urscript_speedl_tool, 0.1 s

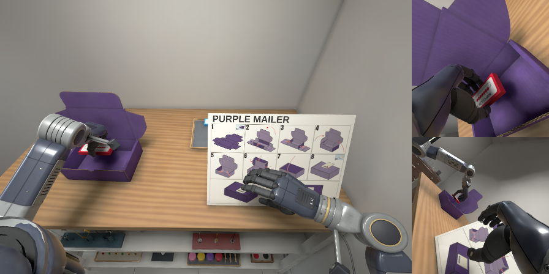R 128 431 234, -56 66 50, -68 -71 17, 60, tips 15 10 124, 21 85 126, 4 85 125, -12 86 121, -27 87 109. L -385 470 431, -37 93 6, -5 5 -100, 40, tips 15 -21 124, 21 -75 125, 4 -76 125, -12 -71 122, -27 -72 109. Base. Head 12 44. Camera 574, 0 69 72, 100 0 0

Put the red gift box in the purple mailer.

speedl(in_tool([0.000, 0.000, 0.000, 0.00, 0.00, 0.00]), a=5) # right
rq_move(96) # right
set_thumb([0.000, 0.000, 0.000]) # right
set_index([0.000, 0.000, 0.000]) # right
set_middle([0.000, 0.000, 0.000]) # right
set_ring([0.000, 0.000, 0.000]) # right
set_little([0.000, 0.000, 0.000]) # right
speedl(in_tool([0.062, 0.002, 0.145, 0.00, 0.00, 0.00]), a=5) # left
rq_move(189) # left
set_thumb([0.000, 0.000, 0.000]) # left
set_index([0.000, 0.000, 0.000]) # left
set_middle([0.000, 0.000, 0.000]) # left
set_ring([0.000, 0.000, 0.000]) # left
set_little([0.000, 0.000, 0.000]) # left
set_base([0.000, 0.000, 0.00])
set_head([0.00, 0.00])
